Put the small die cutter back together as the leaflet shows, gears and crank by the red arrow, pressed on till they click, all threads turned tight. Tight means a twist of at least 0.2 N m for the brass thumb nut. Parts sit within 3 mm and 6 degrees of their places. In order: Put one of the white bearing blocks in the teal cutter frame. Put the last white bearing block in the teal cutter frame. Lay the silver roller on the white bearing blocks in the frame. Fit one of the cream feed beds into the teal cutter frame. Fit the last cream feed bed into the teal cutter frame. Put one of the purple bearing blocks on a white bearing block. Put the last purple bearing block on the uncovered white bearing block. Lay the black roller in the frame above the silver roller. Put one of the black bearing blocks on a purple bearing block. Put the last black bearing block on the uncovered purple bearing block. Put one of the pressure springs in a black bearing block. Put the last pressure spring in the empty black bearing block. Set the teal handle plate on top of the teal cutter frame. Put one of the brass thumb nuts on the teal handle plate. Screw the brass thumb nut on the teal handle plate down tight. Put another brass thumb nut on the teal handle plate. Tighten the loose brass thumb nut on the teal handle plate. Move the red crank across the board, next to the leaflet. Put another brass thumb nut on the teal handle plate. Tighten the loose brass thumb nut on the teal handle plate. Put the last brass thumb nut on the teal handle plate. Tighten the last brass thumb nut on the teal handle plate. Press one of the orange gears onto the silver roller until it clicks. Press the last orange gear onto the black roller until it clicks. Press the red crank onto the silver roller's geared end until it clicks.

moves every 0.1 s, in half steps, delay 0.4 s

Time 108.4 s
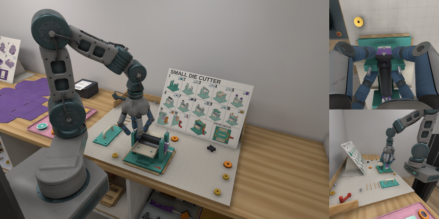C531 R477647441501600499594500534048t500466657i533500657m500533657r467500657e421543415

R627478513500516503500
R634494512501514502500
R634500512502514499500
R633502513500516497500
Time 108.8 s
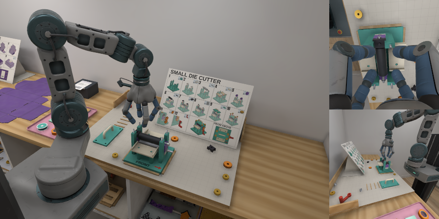C531 R485632442501600500595499531052t500464657i535500657m500535657r465500657e422543415

R633502513502516499500
R633506513502516499500
R629522511502516499500
R620546510502518499500
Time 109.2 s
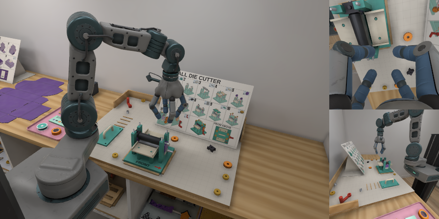C531 R512629445500600500598500521052t500464657i535500657m500535657r465500657e447545421

R597578509500516497500
R576604507500516497500
R556616506502516496500
R545614505503514498500
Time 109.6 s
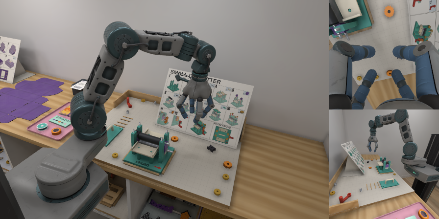C531 R538631448499600499600501510052t500464657i535500657m500535657r465500657e472552425

R534590503502510499500e541552510
R523564501500508497500
R511534502
hold
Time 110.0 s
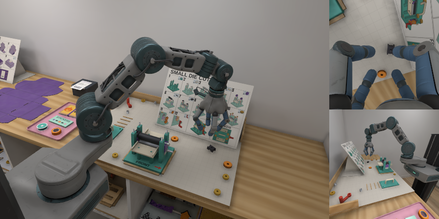C531 R555650449499600499600501498052t500464657i535500657m500535657r465500657e490564427

hold
hold
R499516498
R500534497t500504500i497500500m500497500r503500500
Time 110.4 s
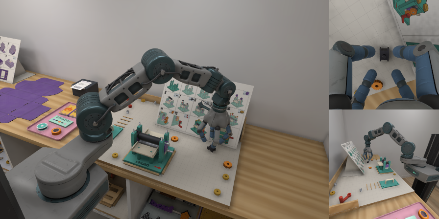C531 R561664450500600500600500492052t500464657i535500657m500535657r465500657e497572429

R502538499t500502499i496500499m500496499r504500499
R502530499t500503500i497500500m500497500r503500500
R500524500i497500499m500497499r503500499
R500520500t500501501i500500501m500500501r500500501
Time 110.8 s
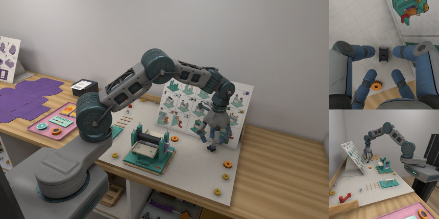C531 R561665450500600500600500492052t500464657i535500657m500535657r465500657e497572429

R500512500t500501499i496500499m500497499r504500499
R500504500t500499500i501500501m500502501r499500501
Rt500500501m500501501
Rt500504501i497500501m500498501r503500501
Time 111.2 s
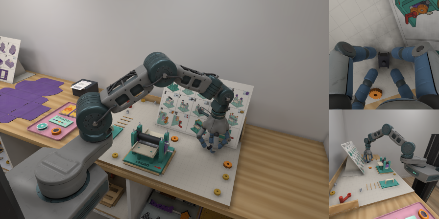C531 R561672449500600500600500492045t500468657i532500657m500532656r468500657e499575429

Rt500504500m500496500
Rt500506500i495500500m500495500r505500500
Rt500505500i494500500m500495500r505500500
Rt500505500m500496500
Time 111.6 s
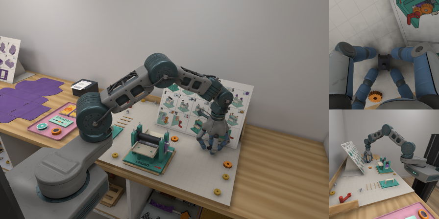C531 R561673450500600500600500492045t500468658i532500657m500532657r469500657e499576429

Rt500502499i496500499m500497499r504500499
Rt500504497i492500496m500493497r508500496
Rt500507496i489500494m500489495r511500494
R500498500
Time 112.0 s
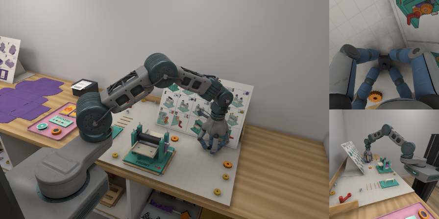C531 R561673450500600500600500492035t500474658i527500658m500527658r473500658e499576429

R500492500t500506498r509500496
R500482500i490500496m500491496
R500468500
R500460500
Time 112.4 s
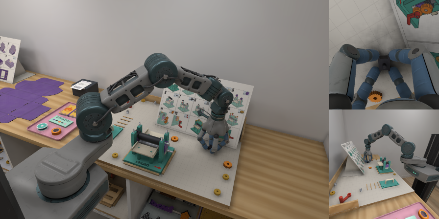C531 R561673450500600500600500492033t500475657i525500657m500526657r475500657e499576429

R500462500
R500470500
R500482500
hold
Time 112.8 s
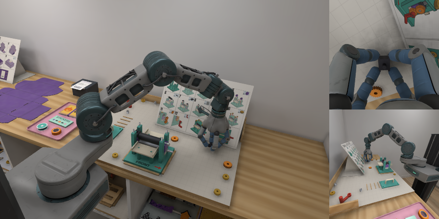C531 R561669450500600500600500492033t500474657i525500657m500526657r475500657e498574429

hold
hold
R494478499501508502500
R489454495500518500500
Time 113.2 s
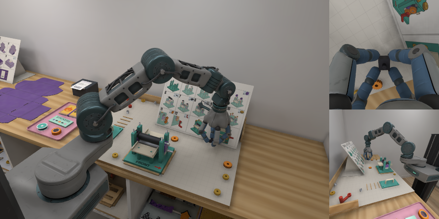C531 R561663449501600500600499492033t500474657i525500657m500526657r475500657e497572429

R483424493500528500500
R474402491498536501500
R472388488498544501500
R463390487500546500500
R442408480500548500500
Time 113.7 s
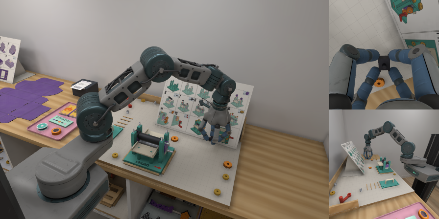C531 R560659449500600500599500486033t500474657i525500657m500526657r475500657e495569428

R417434470498550501500
R397464463498550501500
R388488460498548501500
R385498459498546501500
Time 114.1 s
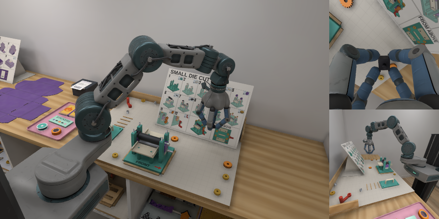C531 R554637447501600500591499458033t500474657i525500657m500526657r475500657e486560426

R385502459498544501500
R389516461498544501500
R398532464498542501500
R427546474498532501500
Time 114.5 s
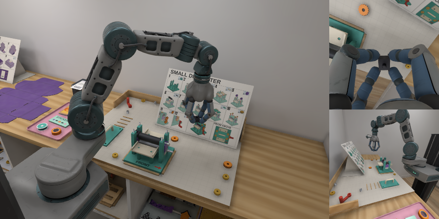C531 R534628440501600500570499429033t500474657i525500657m500526657r475500657e465550422

R457550484498520501500
R483542493
R493530497
R497516500500500500500
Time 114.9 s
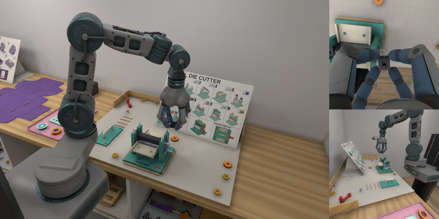C531 R511632432501600499545499411033t500474657i525500657m500526657r475500657e443545419

hold
hold
hold
R500504500
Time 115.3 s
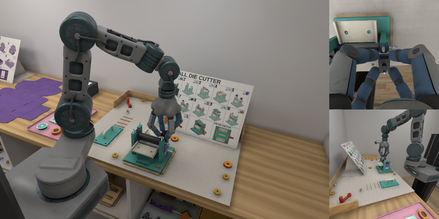C531 R506640430501600499536498407033t500474657i525500657m500526657r475500657e441545418

R500510500
R500512500i491500496m500490496
R500512500
hold
R500502500
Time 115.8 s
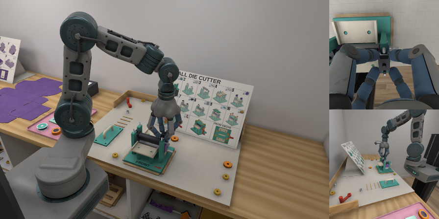C531 R506641430501600499536498407033t500474657i525500657m500526657r475500657e441545419

hold
hold
R500512500
R500524500
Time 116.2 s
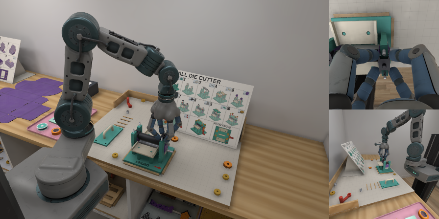C531 R506644430501600499536498407033t500474657i525500657m500526657r475500657e442545419

R500526500
R500518500t500504499i493500498m500492497r506500498
R500508500t500501499i498500499m500497499r502500499
Rt500499500i501500500m500501500r499500500
Rt500497500i503500500m500503500r497500500
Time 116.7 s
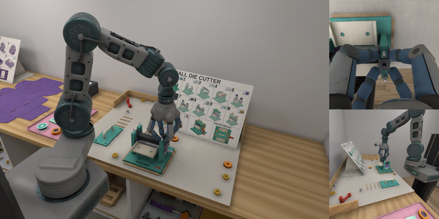C531 R506646430501600499536498407033t500474657i525500657m500526657r475500657e443545419

Rt500495500i505500500m500505500r495500500
Rt500494500i507500500m500506500r493500500
Ri505500500r495500500
hold
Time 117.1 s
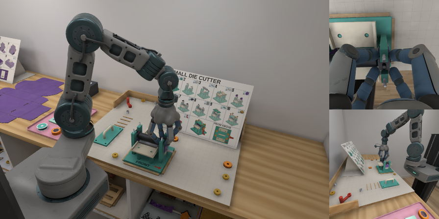C531 R506648430501600499536498407035t500473657i526500657m500527657r474500657e445546419

hold
hold
R500488500
R500474500
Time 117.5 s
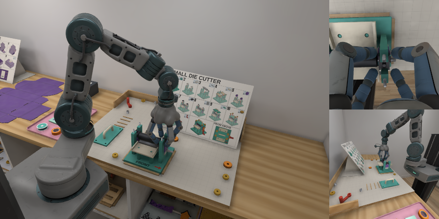C531 R506648430501600499536498407045t500468657i532500657m500532657r468500657e445546419

R500456500
R500448500
R500452500
R500466500
R502482499
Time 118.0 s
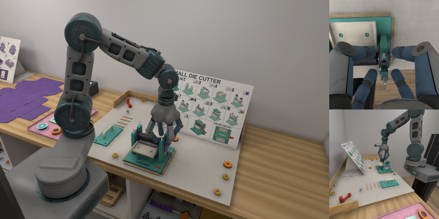C531 R506646430501600499536498407048t500467657i533500657m500534657r467500657e443545419

R502494499
hold
hold
hold
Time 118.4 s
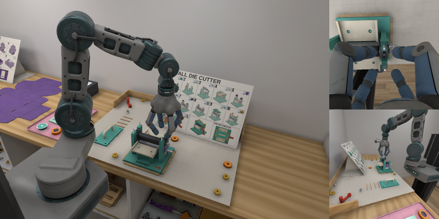C531 R506636430501600499536498407048t500467657i533500657m500534657r467500657e439544418

Rt500510502i498500502m500499503r501500503
Rt500528500i497500507m500496507r504500507
Rt500548492i494500509m500493509r506500509
Rt500552482i492500508m500497508r503500508
Rt500537482i494500504m500494503r506500504
Rm500495501r505500501
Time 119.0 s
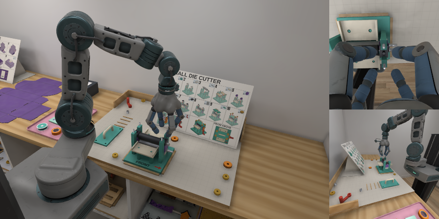C531 R506636430501600499536498407046t500469658i533500658m500534658r467500658e439544418

Rt500505497m500496500
Rt500502498i497500498m500491497r504500497
Rt500494503i494500488m500487486r510500487
Rt500484508i494500471m500484469r506500471
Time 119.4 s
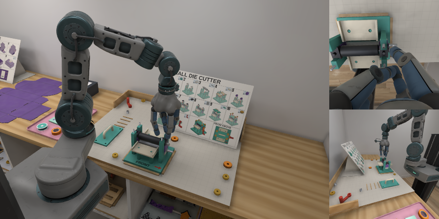C531 R506636430501600499536498407000t500522647i527500668m500532668r471500668e439544418

Rt500479510i495500461m500490460r504500462
Rt500483508i502500471m500494466r496500472
Rt500490504i504500482m500494479
Rt500495501i502500492m500503495r495500496
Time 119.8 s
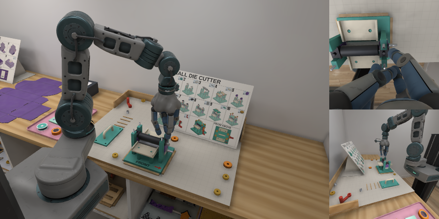C531 R506636430501600499536498407000t500521648i522500665m500530666r479500664e439544418

Ri502500496m500501496r497500496
R498500504t500499501i501500498r499500496
R492500523503498498500
R483500549505498497500t500501500m500499499
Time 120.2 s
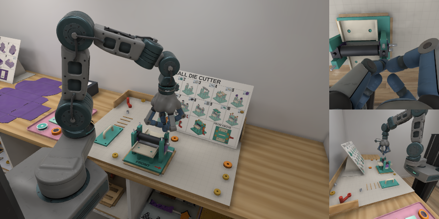C531 R506636430501600499536498407000t500502657i519500629m500521629r481500629e439544418

R469500581508498494500
R462500606510498490500
R457500619513498488500
R456500625513498488500
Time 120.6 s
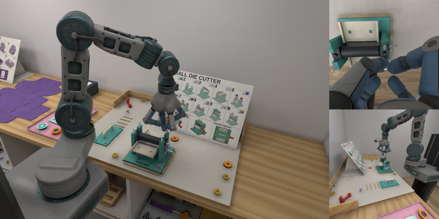C531 R505636432501600499537499407004t500499658i521500625m500522625r479500625e438544418

R459500625515498490500
R463500627515496490500e483510527
R471498629513496488500
R477500630513498488500
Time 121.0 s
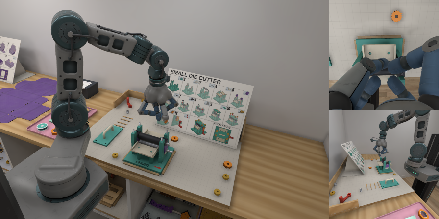C531 R498636452508600506538503407002t500500657i521500625m500521625r479500625e432544420

R487500630515498487500
R490502630515498487500
R490504630515498487500
R493514631515496487500
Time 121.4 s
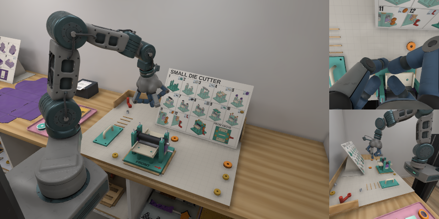C531 R491636478515598515540508409002t500500657i521500625m500521625r479500625e429546426

R496530626515496487500
R496548618515498487500
R494570608515498487500
R495586597516498484500
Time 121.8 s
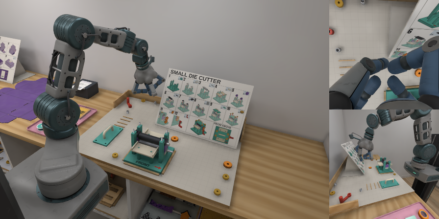C531 R488636506523594524542513410002t500500657i521500625m500521625r479500625e431550437

R498596583514498485500
R497598571513498488500
R500580552512498489500
R503556535509498491500
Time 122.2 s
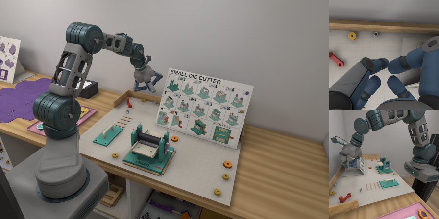C531 R486645531530589533545517412002t500500657i521500625m500521625r479500625e434559452

R503528518
hold
hold
hold
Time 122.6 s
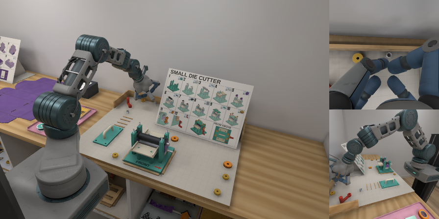C531 R485664546537584541548521414002t500500657i521500625m500521625r479500625e435572464

hold
hold
hold
R502500499
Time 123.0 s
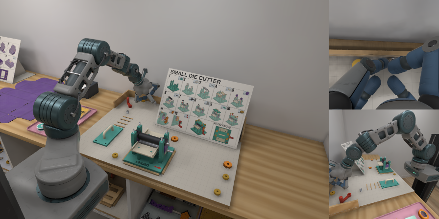C531 R486667549538582542548521415002t500500657i521500625m500521625r479500625e435575467

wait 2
R489504505
R477506512
R467508516
R467508516
R467508516
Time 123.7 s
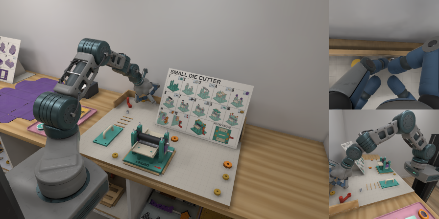C531 R486668549538582543548521415002t500500657i521500625m500521625r479500625e435575466

R466508514
R466508514
R467506516
R469508515
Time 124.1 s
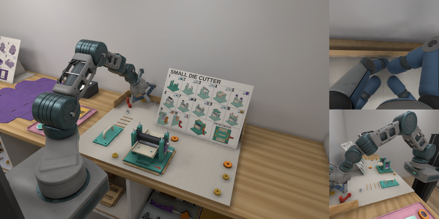C531 R479669552538582542548521415002t500500657i521500625m500521625r479500625e432577468

R470510514
R483516510
R493518505
R504514499
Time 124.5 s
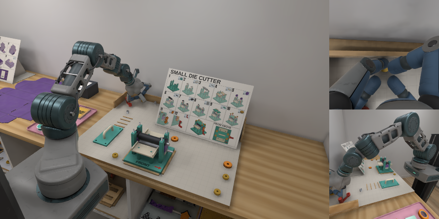C531 R473671555538582543548521415002t500500657i521500625m500521625r479500625e428579470

R508504497
R511504492
R515504487r501500499
R514504482
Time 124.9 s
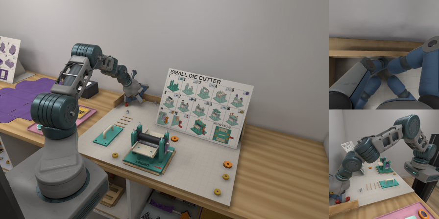C531 R469674557538582542548521415002t500500657i521500625m500521625r479500625e426581472

R514504482
R513504483t500502500
R511504485
R506504488t500503499
